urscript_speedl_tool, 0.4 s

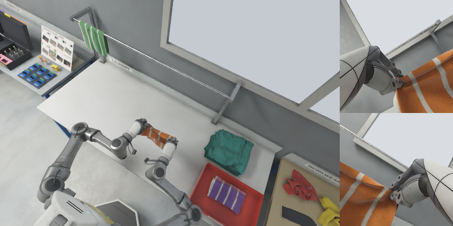R 124 1043 459, 31 64 70, 34 -76 55, 0, tips 17 43 134, 27 55 136, 4 53 135, -11 49 131. L -35 1043 558, 49 64 59, -34 77 -55, 0, tips 17 -43 133, 26 -55 136, 2 -53 134, -12 -49 131. Base. Camera 1461, 9 84 53, 99 -11 0

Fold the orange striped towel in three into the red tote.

speedl(in_tool([0.000, 0.000, 0.000, 0.00, 0.00, 0.00]), a=5) # right
rq_move(255) # right
set_thumb([0.000, 0.000, 0.000]) # right
set_index([0.000, 0.000, 0.000]) # right
set_middle([0.000, 0.000, 0.000]) # right
set_ring([0.000, 0.000, 0.000]) # right
speedl(in_tool([0.000, 0.000, 0.000, 0.00, 0.00, 0.00]), a=5) # left
rq_move(255) # left
set_thumb([0.000, 0.000, 0.000]) # left
set_index([0.000, 0.000, 0.000]) # left
set_middle([0.000, 0.000, 0.000]) # left
set_ring([0.000, 0.000, 0.000]) # left
set_base([-0.005, -0.330, -0.014])
